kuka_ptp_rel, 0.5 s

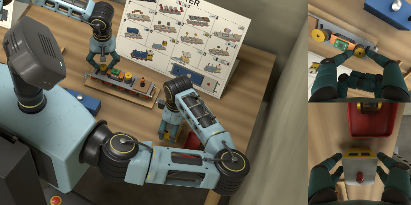R joints 74 67 -89 125 76 -82 -131, 382 -238 39, 0 0 -100, -99 -16 0, 78, tips 18 -47 131, 19 47 131, -19 47 131, -19 -47 131. L joints 103 28 -110 101 -81 75 -165, 447 71 91, 0 0 -100, -56 83 0, 29, tips 18 23 131, 19 -22 131, -19 19 81, -19 -12 104. Torso joints 675. Base. Camera -388 -540 1459, 48 24 -84, 52 -85 6

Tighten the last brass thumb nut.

R: GRIP(78.7)
L: PTP_REL {A1 1.89, A2 1.94, A3 -0.90, A4 3.49, A5 0.22, A6 -0.65, A7 34.56}
L: GRIP(29.3)
